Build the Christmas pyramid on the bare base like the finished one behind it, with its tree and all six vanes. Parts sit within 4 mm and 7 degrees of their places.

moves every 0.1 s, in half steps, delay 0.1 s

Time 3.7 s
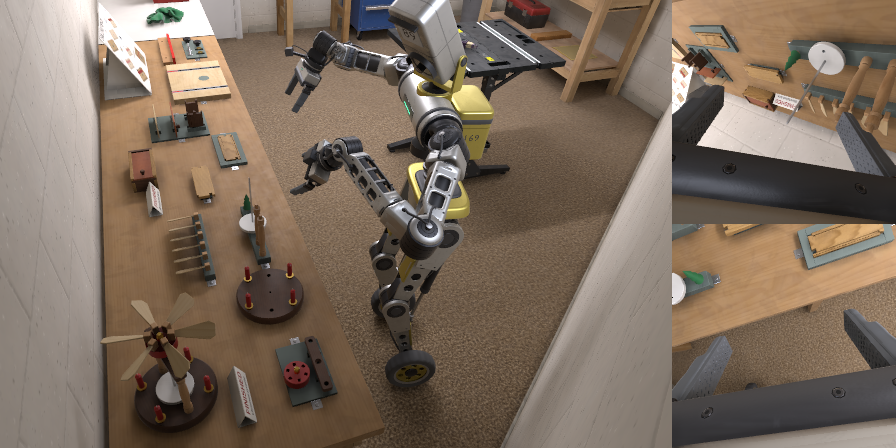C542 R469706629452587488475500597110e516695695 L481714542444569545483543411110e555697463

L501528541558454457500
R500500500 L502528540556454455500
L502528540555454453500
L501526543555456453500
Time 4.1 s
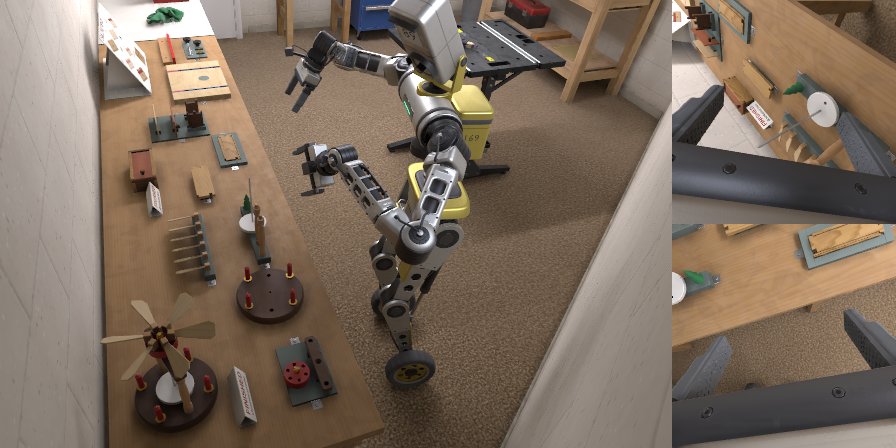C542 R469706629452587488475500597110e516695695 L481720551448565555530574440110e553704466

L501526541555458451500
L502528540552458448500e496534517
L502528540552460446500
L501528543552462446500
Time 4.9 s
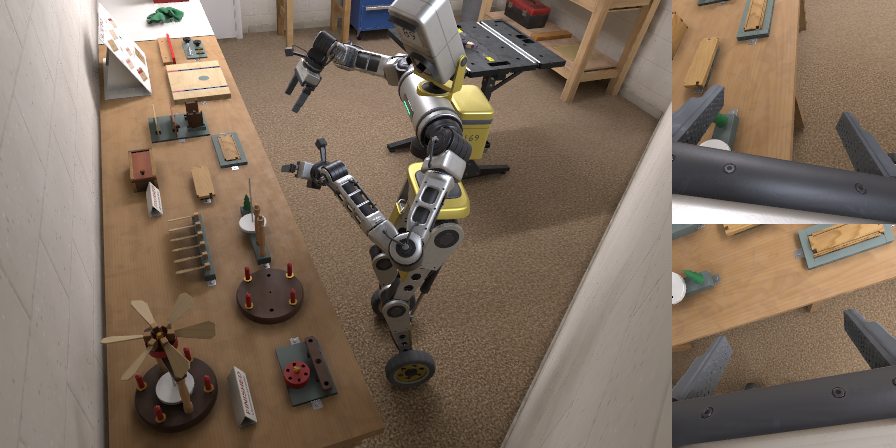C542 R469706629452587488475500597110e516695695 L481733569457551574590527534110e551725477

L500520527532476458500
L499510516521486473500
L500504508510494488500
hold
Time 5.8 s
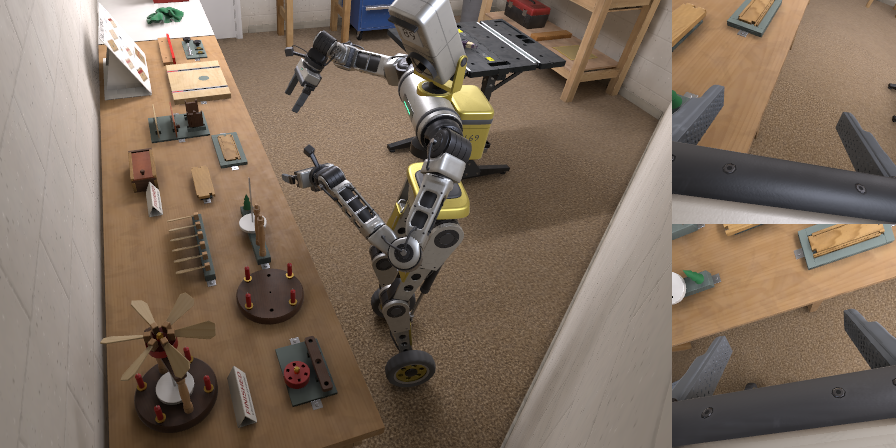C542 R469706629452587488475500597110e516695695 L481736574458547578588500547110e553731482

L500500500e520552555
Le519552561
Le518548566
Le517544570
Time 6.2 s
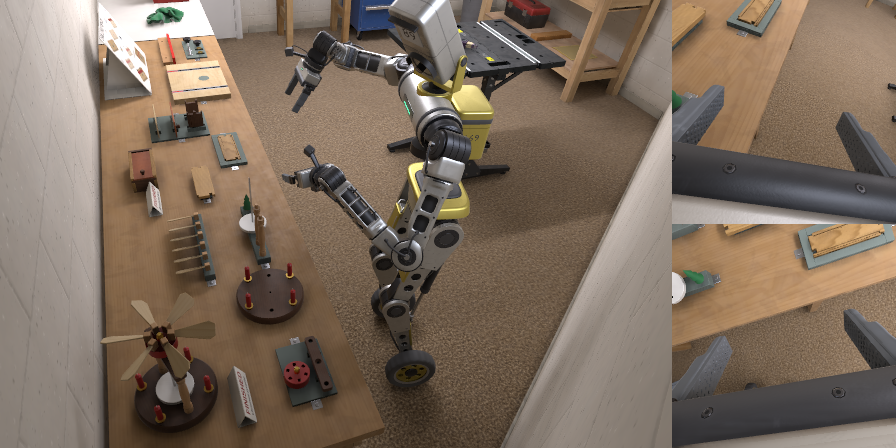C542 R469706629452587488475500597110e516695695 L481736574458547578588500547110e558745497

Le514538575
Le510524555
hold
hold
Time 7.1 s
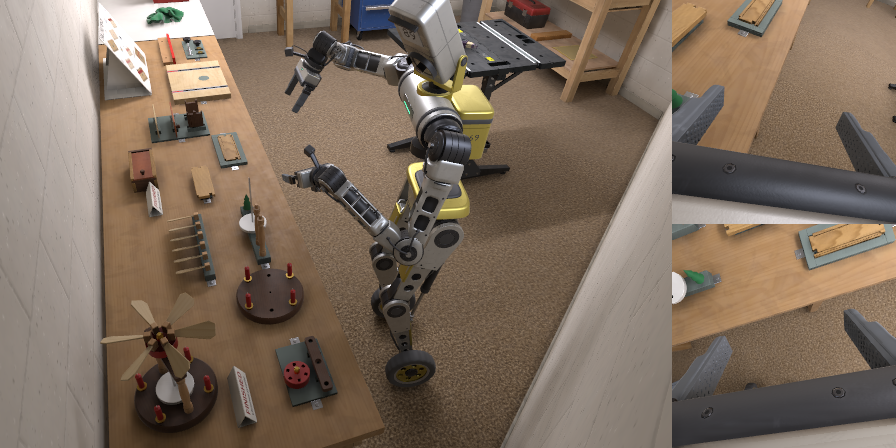C542 R469706628452587487474500597110e514695694 L481736572457547577588500548110e561750508

R500500498 B500500527
B500500535
B500500542
L502500498 B500500548
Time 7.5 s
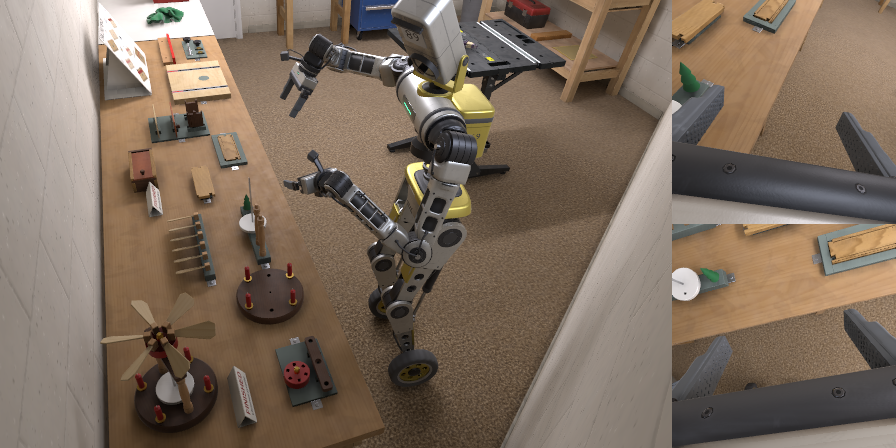C542 R466706617453587483465500594110e504695686 L483736563451547573583500556110e569750506

B500500553
R500500498 B500500559
B500500564
B500500569
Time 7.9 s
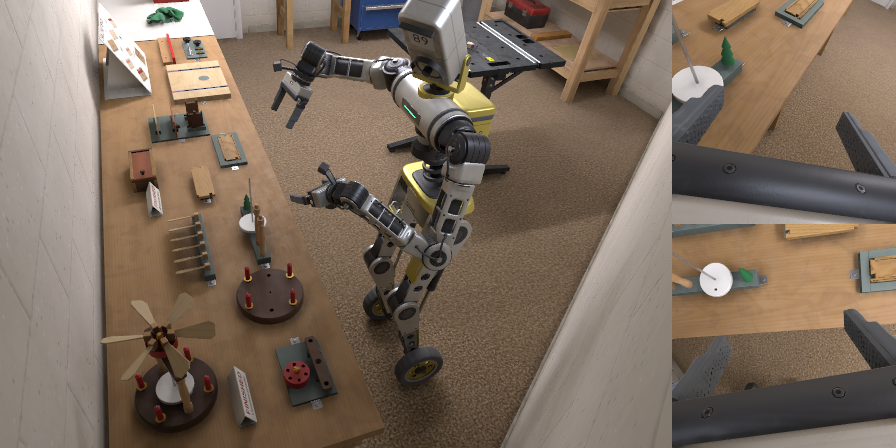C542 R463706599456587476452500588110e492695675 L488736549441547565574500567110e580750504

B500500573
B500500576
B500500579
B500500581
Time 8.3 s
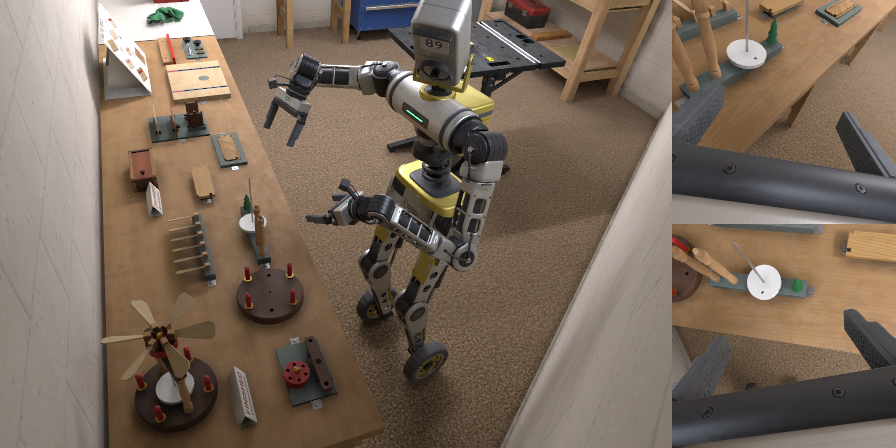C542 R463706573462587468435500576110e476695652 L499736529428547551558500581110e598750505

B500500583
B500500584
B500500585
B500500585
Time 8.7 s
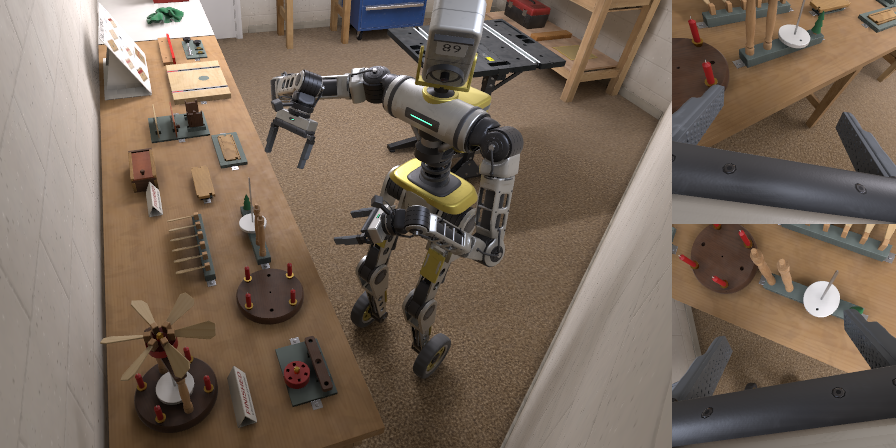C542 R471706543472587459418500557110e464695623 L516736509418547532536500593110e618750510

B500500584
B500500583
B500500580
B500500577
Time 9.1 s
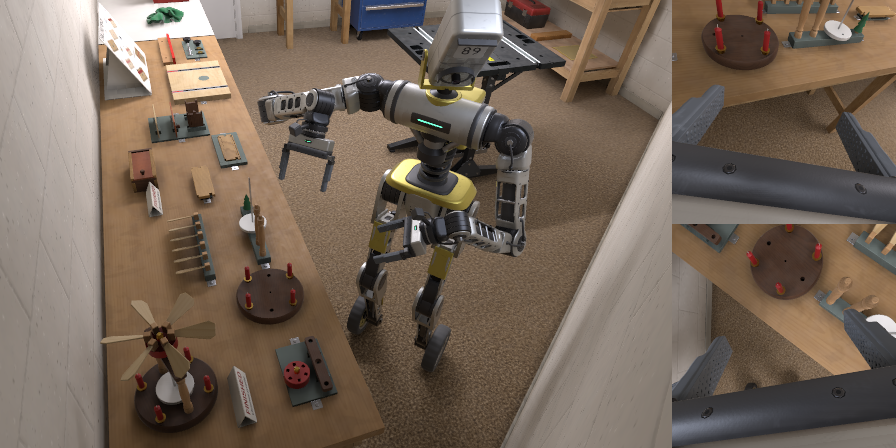C542 R486706516483587454406500535110e459695591 L538736494412547510512500599110e637750521

B500500574
B500500571
B500500566
B500500561
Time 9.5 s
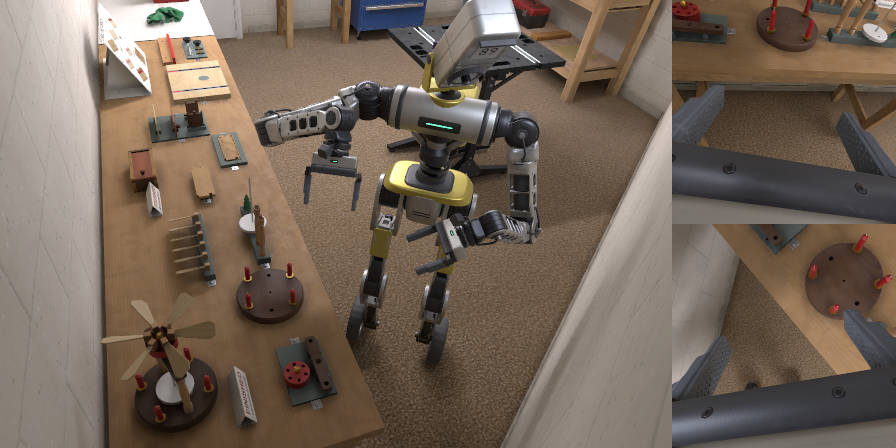C542 R505706495493587451401500513110e461695563 L560736486412547490489500599110e650750534

B500500556
B500500550
B500500544
B500500537
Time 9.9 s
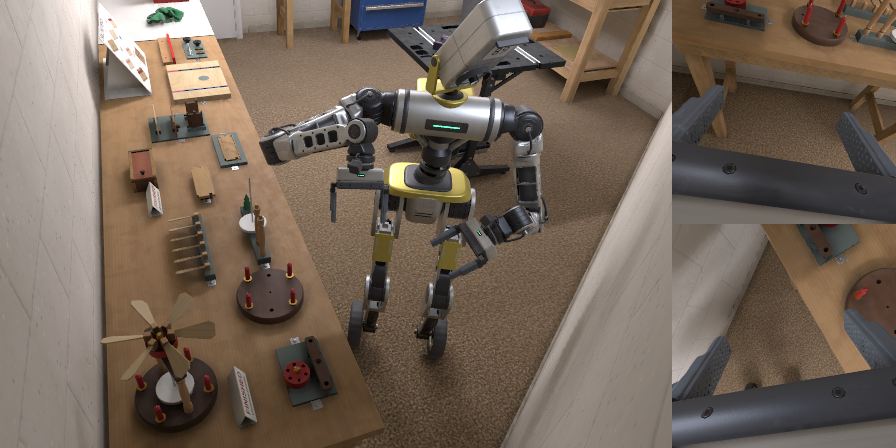C542 R522706483502587450400500496110e467695542 L578736483415547476472500596110e659750546

B500500531
R498500500 B500500524
B500500516
R498500502 L498500498 B500500508
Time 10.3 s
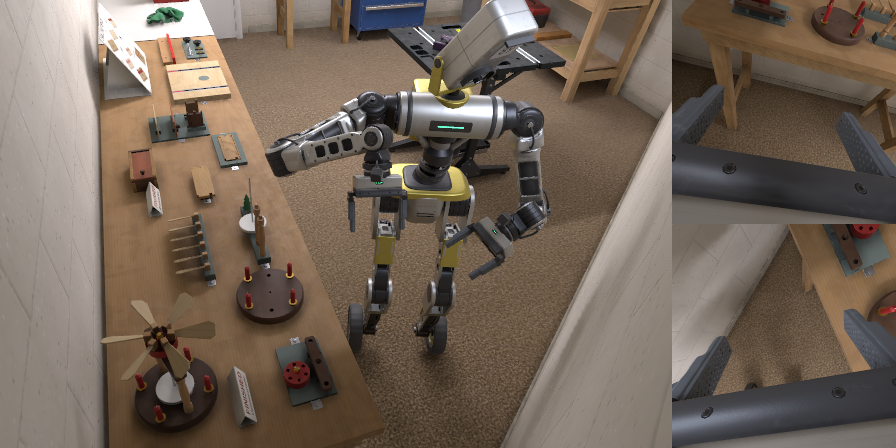C542 R532706477507587451401500486110e472695531 L589736483418547468463500593110e663750553

B502500500
L498500500 B510500491
B523500479
R497502497 B536499467
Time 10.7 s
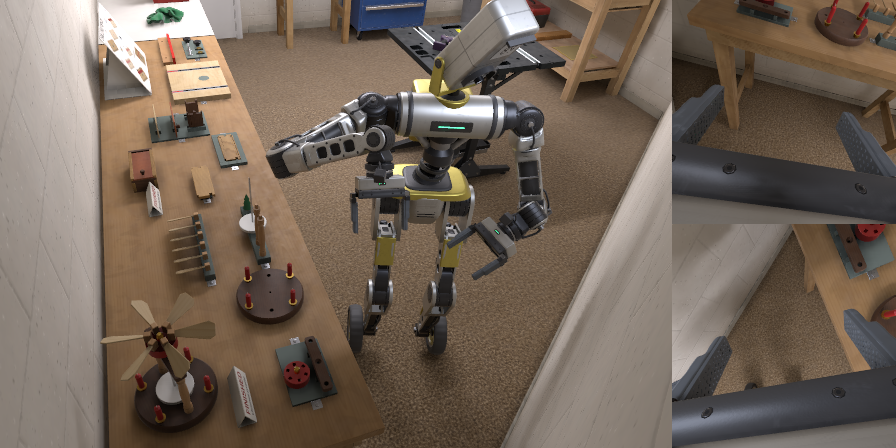C542 R533706476507587451401500486110e472695529 L589735482418547467463500593110e662750552

B547498457
L498502498 B555497450
B561497445
L498502498 B564497441
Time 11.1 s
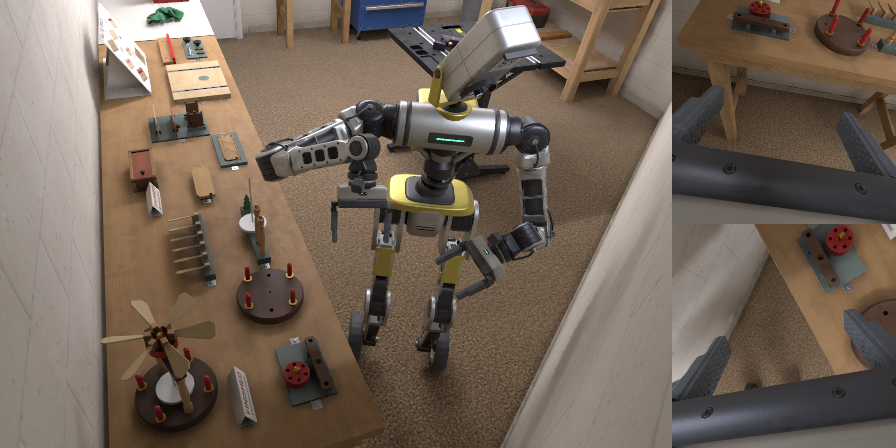C542 R516706463500587450400500500110e462694523 L572736460414547479476500597110e654750514

B564497440
R498500500 B562496443
B557497448
B549498454
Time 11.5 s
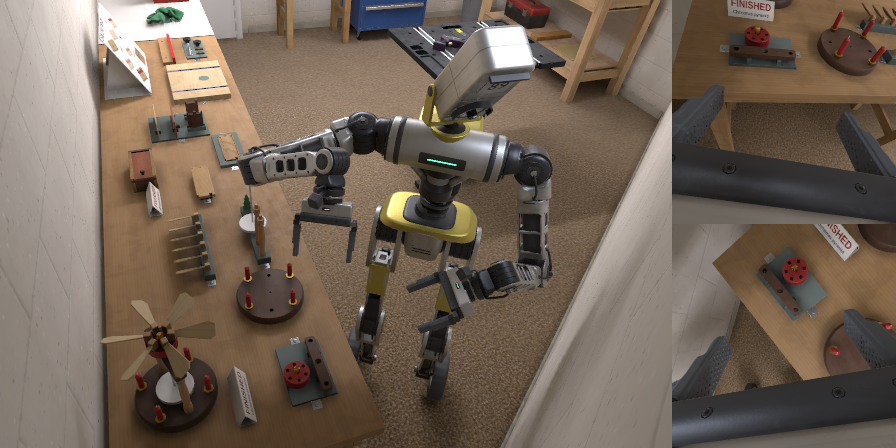C542 R496706450492587451401500515110e453694520 L551736439412547493492500600110e642750485

B539499463
B528499473
R502498502 L502498502 B516499485
L504498501 B505500493
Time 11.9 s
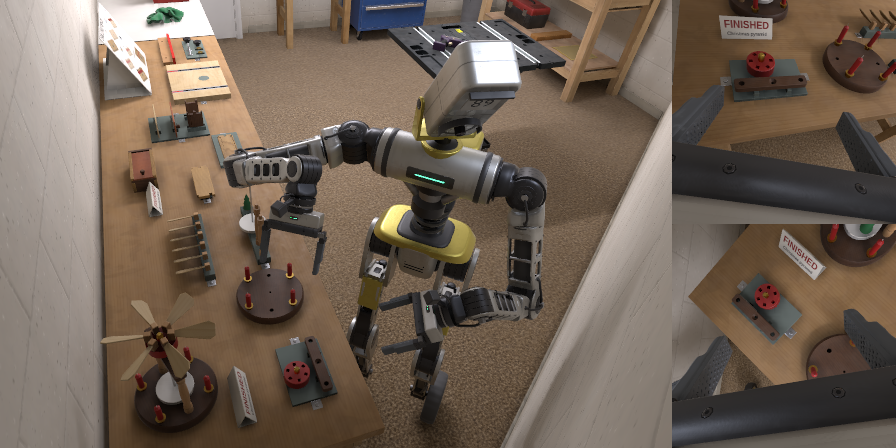C542 R479706444487587452404500527110e446694518 L533736426412547503503500600110e629750462

B499500492
B498500482
L498500500 B499500469
B500500458
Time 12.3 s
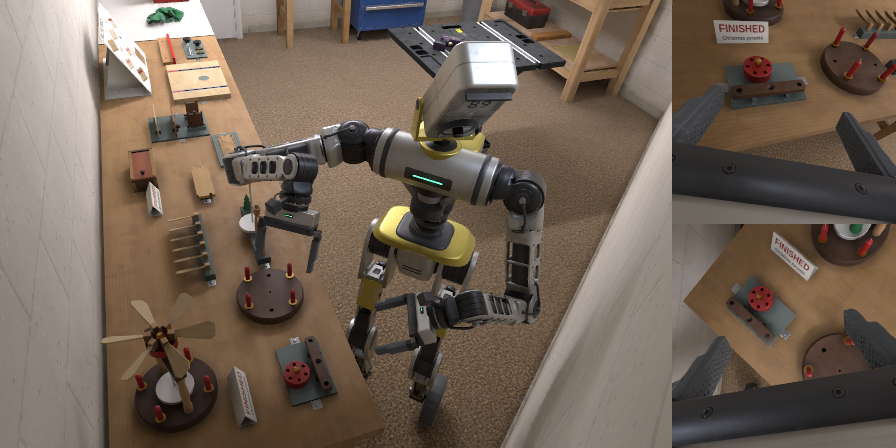C542 R477706446485587453405500530110e445694521 L530736427412547506507500600110e627750459

L498500500 B500500449
R500500502 B500500441
R498502502 B499500433
B498500428
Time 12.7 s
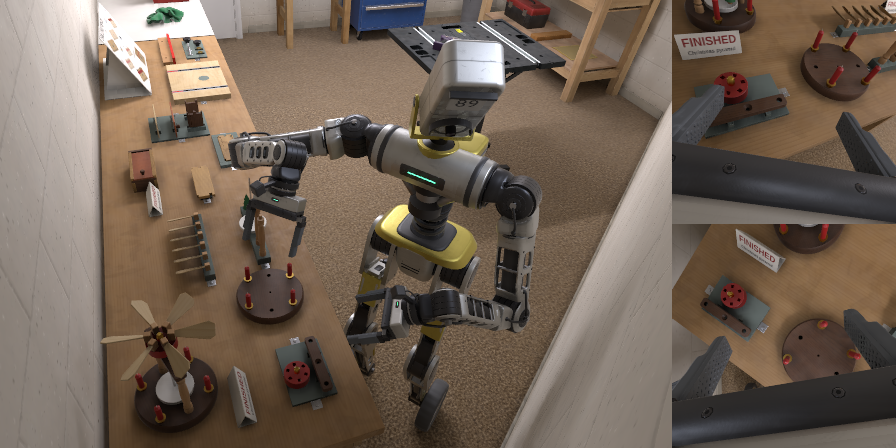C542 R466706461478587455410500544110e446694540 L516736435414547518521500598110e616750452

L498500502 B498501424
B499501421
B499500420
B498500421
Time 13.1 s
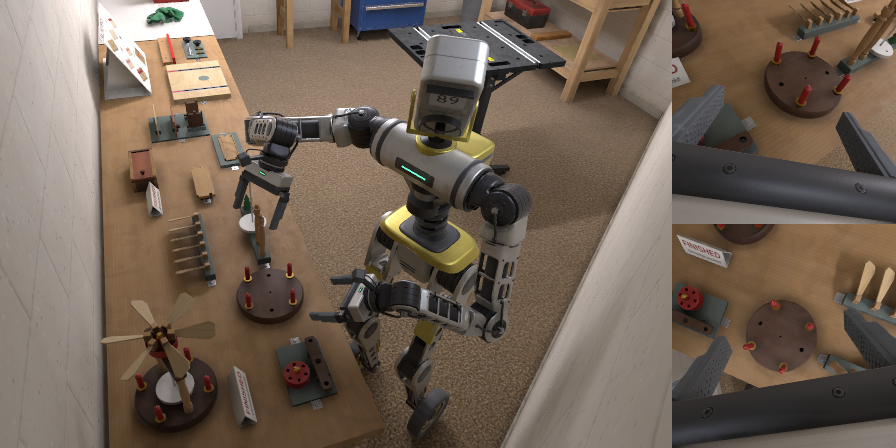C542 R455706488469587461422500563110e454695569 L498736450420547537542500591110e600750444

B498500424
B498500427
B499500432
B499500439
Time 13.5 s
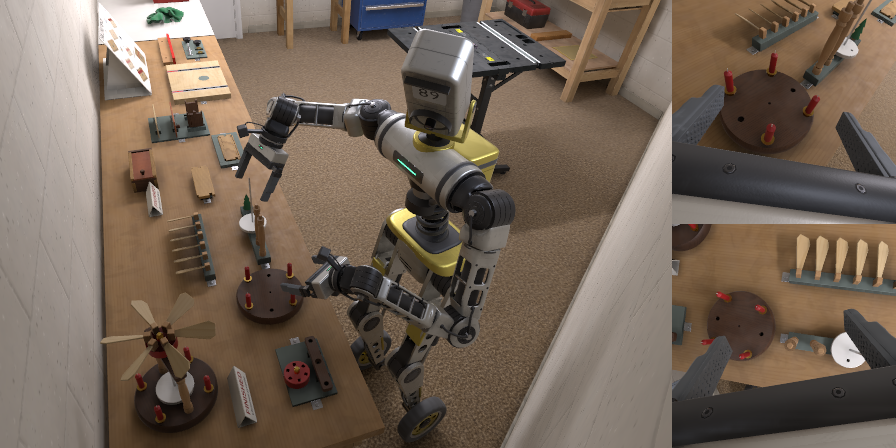C542 R451706516461587469438500579110e468695595 L483736470431547555562500578110e581750441

B499500448
L502500498 B499500457
B499500467
R500500498 B500500477
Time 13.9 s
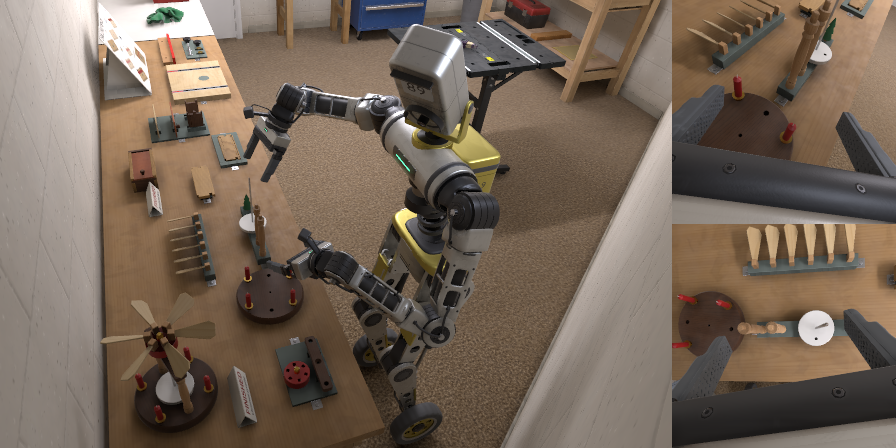C542 R451706536456587476452500588110e481695612 L476736486441547565574500567110e568750441

B500500488
R499500496 L502500498
hold
hold
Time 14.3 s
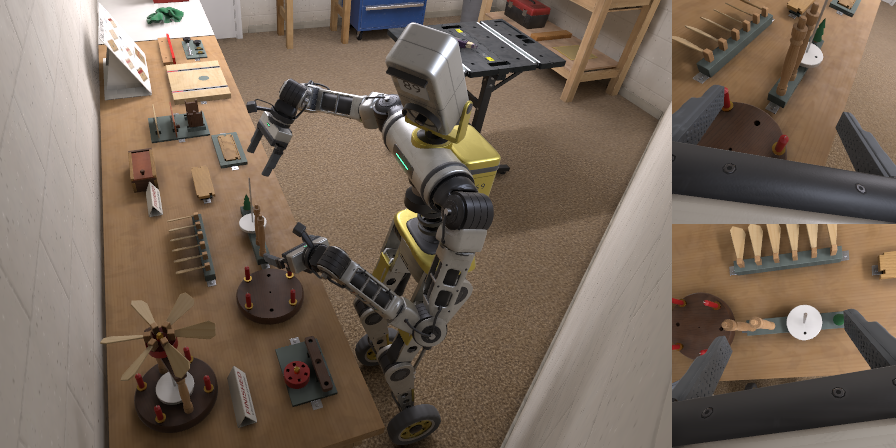C542 R452706541455587478456500590110e485695615 L475736490444547568577500564110e565750441

hold
R498504502500500498460 L502498498
R495520507503502493460 L508482482
R489542515507504486460 L514462460
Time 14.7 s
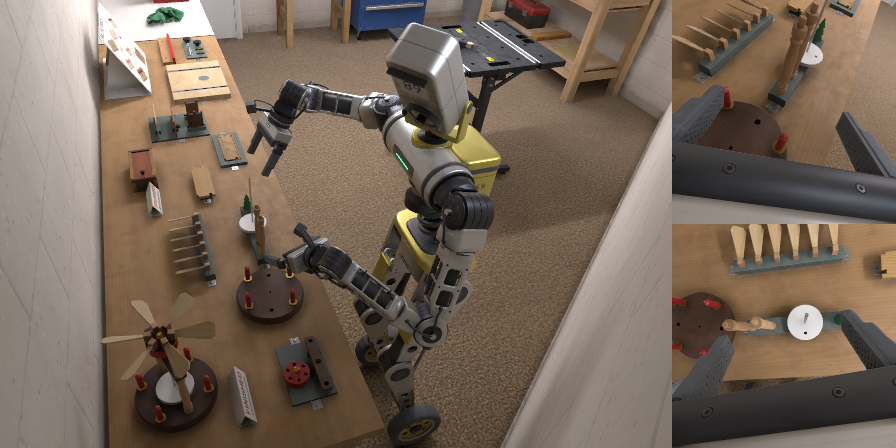C542 R452708542457588479456500590074e485695615 L476734488443547568577500564110e565750440

R480568521510506478462 L523438436
R476584521509506476500 L530422420
R476582513508506482500 L533416413
R478572505504504491500 L534414411500502500500
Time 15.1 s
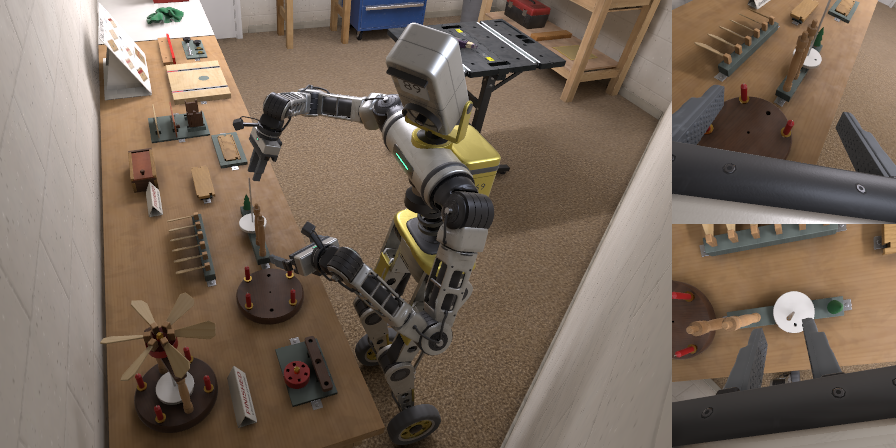C542 R447722545469594486460501592036e486698616 L481721475443547567577500564110e564746432

R481564498501500496500 L534414411
R485558495 L534414411
R489542494 L533416413
R493524495 L530422420
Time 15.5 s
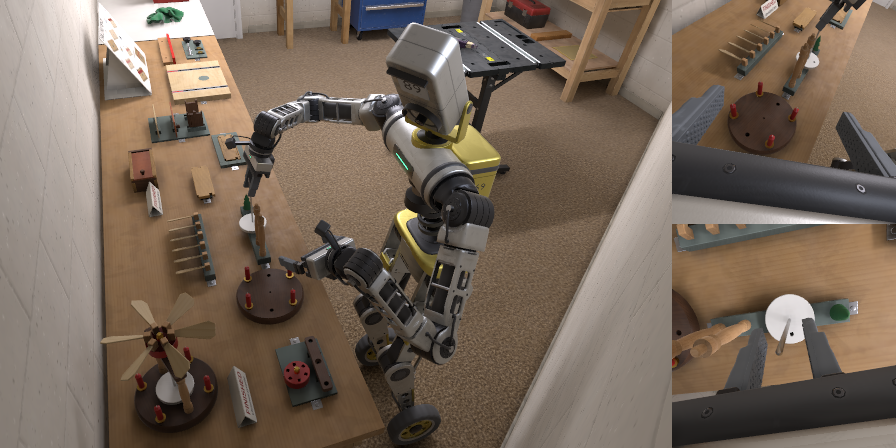C542 R444735545473595487460501592036e487703615 L489703456444547568577500564110e563736420

R496510499 L524440440e501456459
R498504500 L514462462e513464465
L506482482e514478479
Le507492492
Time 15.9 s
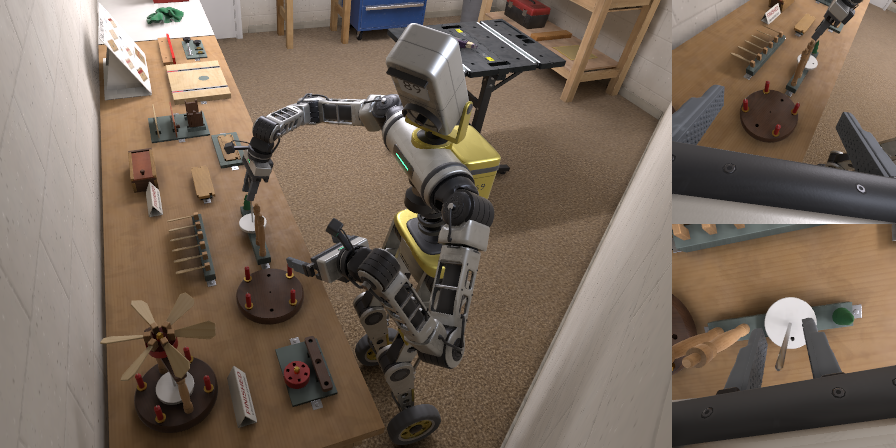C542 R443738545472595487460501592036e487705615 L493692444444548568577500564110e564726410

hold
hold
hold
R500498500500500500464
hold
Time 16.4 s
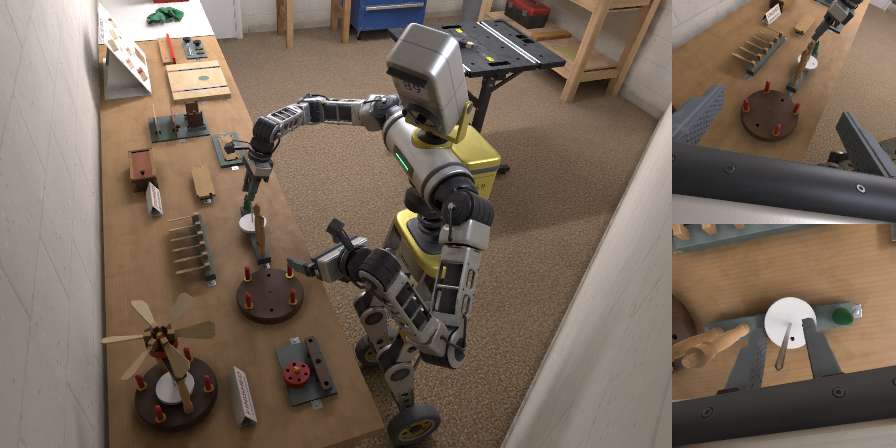C542 R443738545472595487460501592021e487705615 L493692444444547568577500564110e564725409

hold
hold
R500498500
R500488500
R500472498
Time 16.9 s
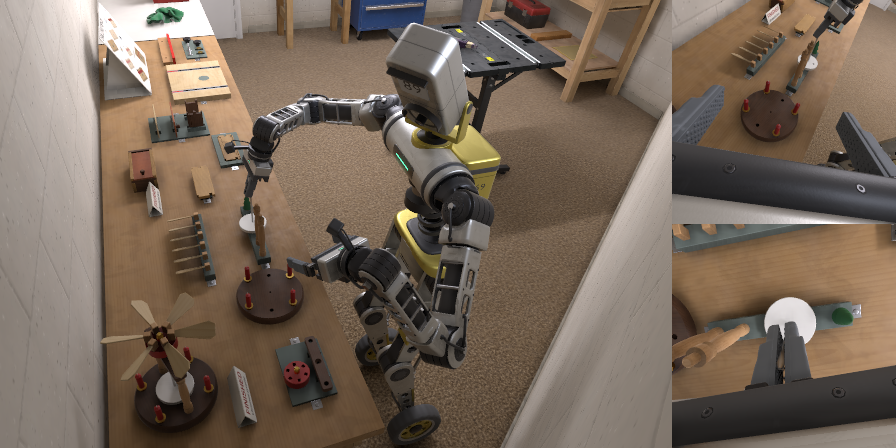C542 R443737545472595487460501592004e487704615 L493692444444547568577500564110e564725409

R496456493
R488446482500498500500
R469446460500494500500
R451454435500492500500
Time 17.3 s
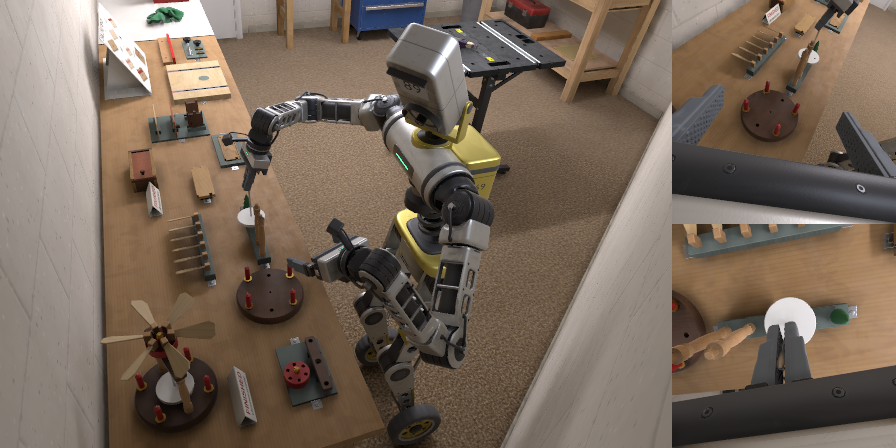C542 R441727542472595487460501591004e482701609 L493692444444547568577500564110e564725409

R448462417500490500500
R456464409500488502500
R477464403500488502500
R501468400500488502500
